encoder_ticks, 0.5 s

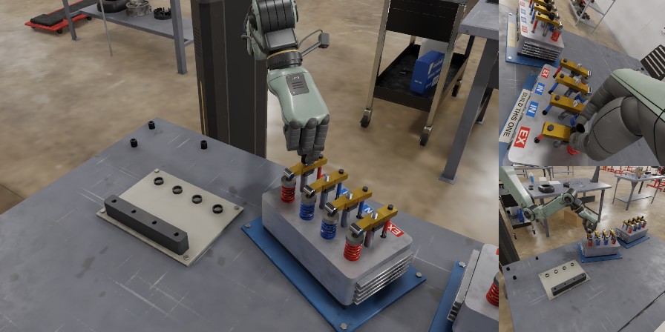R joints 29 25 99 11 -87 -13, 656 -251 202, 3 1 -100, 98 -22 3, 4, tips 19 40 148, 21 71 150, 8 54 76, -14 51 68. Torso joints 758. Base. Camera 1205 -687 703, -69 39 -61, 50 87 -1
2378,2328,3178,2174,1060,1900,4,19,40,148,21,71,150,8,54,76,-14,51,68,758,0,0,2048

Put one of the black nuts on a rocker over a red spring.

2250,2327,3176,1794,1010,2406,0,22,48,146,22,61,147,8,54,76,-14,51,67,758,0,0,2048
